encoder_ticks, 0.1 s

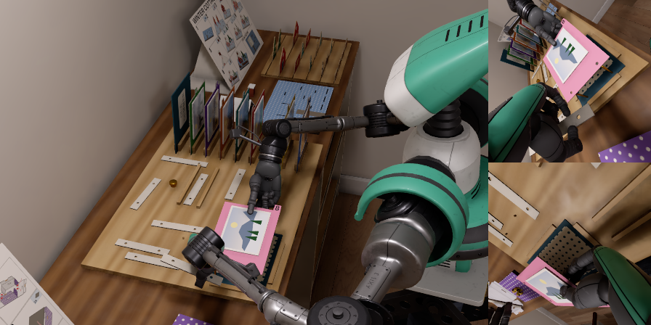R joints 53 33 -55 103 86 -71 129, 436 69 912, -20 97 -16, 9 -14 -99, 0, tips 16 39 125, 24 55 125, 7 54 125, -10 43 56, -22 42 51. L joints 57 90 -59 117 112 -49 -70, 440 301 910, 29 6 -96, -18 98 1, 9, tips 19 -30 107, 18 -62 108, 6 -45 63, -10 -43 55, -22 -42 51. Torso joints 238. Base. Camera -58 1115 1923, 35 -72 -60, -90 -44 0
2653,2419,1420,3220,3028,1237,3520,0,16,39,125,24,55,125,7,54,125,-10,43,56,-22,42,51,2692,3075,1382,3374,3325,1490,1246,9,19,-30,107,18,-62,108,6,-45,63,-10,-43,55,-22,-42,51,238,0,0,2048

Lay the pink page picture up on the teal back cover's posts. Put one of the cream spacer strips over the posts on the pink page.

2644,2422,1418,3221,3023,1247,3511,0,17,53,120,22,49,123,6,47,123,-10,43,56,-22,42,51,2692,3075,1382,3374,3325,1490,1246,0,19,-35,104,19,-54,105,6,-45,63,-11,-44,55,-21,-41,51,238,0,0,2048
